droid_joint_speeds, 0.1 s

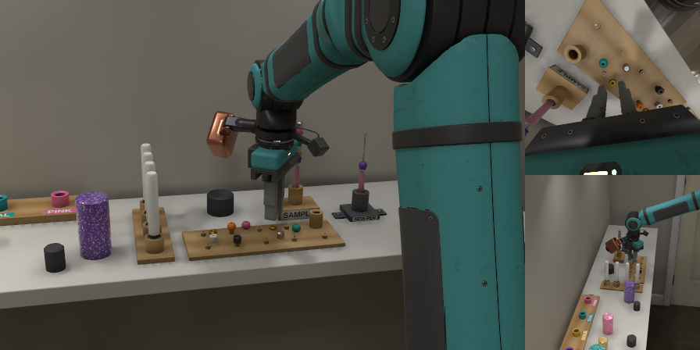R joints -5 13 100 0 67 -55, 760 56 805, 0 0 -100, -87 50 0, 22. Camera -273 253 1256, 93 -16 -34, -16 -99 2

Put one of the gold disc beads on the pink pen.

[-0.01, 0.02, 0.06, 0.00, -0.08, 0.01, 0.80]
